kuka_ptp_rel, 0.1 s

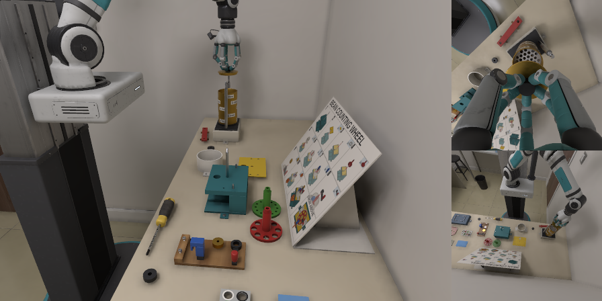R joints -48 30 89 0 61 50, 454 432 310, 0 -1 -100, 100 -4 0, 21, tips 0 -19 145, 18 -6 146, 11 15 146, -11 15 145, -18 -6 145. Torso joints 730. Base. Camera 524 -811 525, -6 90 -44, 100 6 -1

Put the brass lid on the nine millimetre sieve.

PTP_REL {A1 -0.09, A2 0.21, A3 -0.23, A4 0.00, A5 0.02, A6 0.09}
GRIP(6.2)
